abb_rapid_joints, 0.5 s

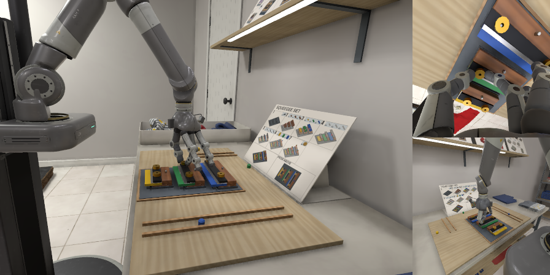R joints -22 25 -23 124 4 37 35, 503 1 74, 3 -4 -100, 58 -82 5, 20, tips 0 -26 176, 30 110 168, 0 17 179, -30 110 168. Torso joints 734. Base. Camera 449 -776 341, 16 96 -23, 99 -16 4
MoveAbsJ [-22.5,25.2,-23.5,123.7,4.3,37.4,34.6], vmax, fine, tool0;
g_MoveTo 19.6;
Set_thumb [0.0,-25.6,175.6];
Set_index [30.3,109.8,168.1];
Set_middle [0.0,17.4,178.7];
Set_ring [-30.3,110.3,167.8];
Set_torso [734.1];
Set_base [0.0,0.0,0.0];

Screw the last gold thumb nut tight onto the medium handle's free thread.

MoveAbsJ [-37.2,31.0,-41.3,121.5,16.6,45.9,84.5], vmax, fine, tool0;
g_MoveTo 4.5;
Set_thumb [0.0,-22.8,175.1];
Set_index [30.3,109.9,168.1];
Set_middle [0.0,12.0,177.0];
Set_ring [-30.3,110.4,167.8];
Set_torso [733.3];
